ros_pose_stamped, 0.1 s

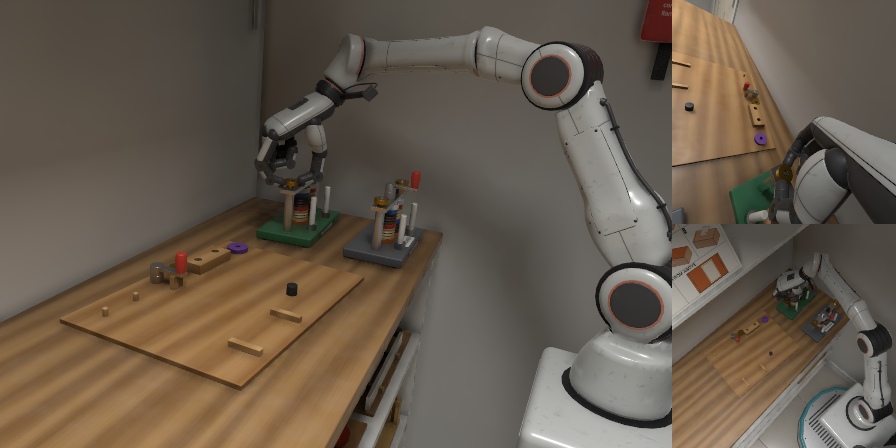R 718 -55 975, -1 -1 -100, 69 72 -2, 11, tips 24 43 154, 25 88 156, 9 62 96, -14 57 86, -30 57 77. Base. Camera 168 930 1276, 39 -87 -31, -90 -43 9
pose: {position: {x: 0.7179, y: -0.0547, z: 0.9751}, orientation: {x: -0.373, y: -0.928, z: 0.009, w: 0.004}}
gripper: {position: 0.0107}
thumb: {thumb_x: 0.0236, thumb_y: 0.0425, thumb_z: 0.1543}
index: {index_x: 0.0249, index_y: 0.0876, index_z: 0.1562}
middle: {middle_x: 0.0090, middle_y: 0.0615, middle_z: 0.0963}
ring: {ring_x: -0.0135, ring_y: 0.0568, ring_z: 0.0861}
little: {little_x: -0.0296, little_y: 0.0568, little_z: 0.0771}
base: {forward: 0.0000, left: 0.0000, turn_left: 0.000}

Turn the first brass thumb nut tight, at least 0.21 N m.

pose: {position: {x: 0.7170, y: -0.0559, z: 0.9753}, orientation: {x: -0.515, y: -0.857, z: 0.006, w: -0.007}}
gripper: {position: 0.0000}
thumb: {thumb_x: 0.0249, thumb_y: 0.0490, thumb_z: 0.1521}
index: {index_x: 0.0262, index_y: 0.0802, index_z: 0.1536}
middle: {middle_x: 0.0090, middle_y: 0.0615, middle_z: 0.0923}
ring: {ring_x: -0.0145, ring_y: 0.0579, ring_z: 0.0821}
little: {little_x: -0.0297, little_y: 0.0579, little_z: 0.0740}
base: {forward: 0.0000, left: 0.0001, turn_left: 0.000}
